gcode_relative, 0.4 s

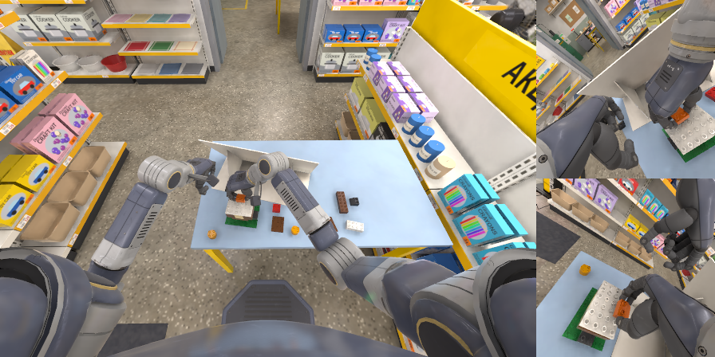R 444 102 881, 0 0 -100, 20 98 0, 25, tips 14 28 124, 24 67 125, 6 69 125, -10 43 56, -22 42 51. L 463 201 953, 1 0 -100, -98 19 -1, 24, tips 17 -20 107, 17 -74 108, 6 -44 74, -9 -41 66, -21 -39 60. Base. Head 0 56. Camera 105 1 1512, 56 0 -83, 0 -100 0

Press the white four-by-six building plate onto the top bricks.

T1 G91 G1 X7.2 Y0.8 Z-4.9 A0.4 B0.0 C0.1 S10.5
T2 G91 G1 X0.0 Y0.0 Z0.0 A0.0 B0.0 C0.0 S23.6
